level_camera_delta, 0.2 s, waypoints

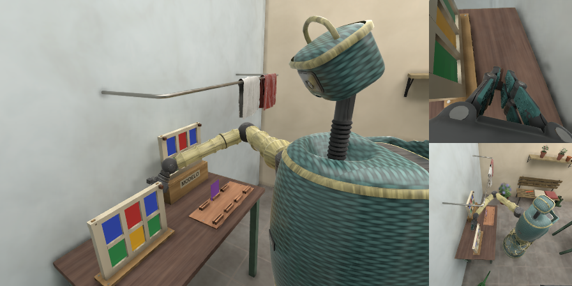R -365 690 992, -49 79 -36, -50 8 86, 14. Base. Camera 801, -1 34 94, 100 3 0

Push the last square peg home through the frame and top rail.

R486452482498510492486
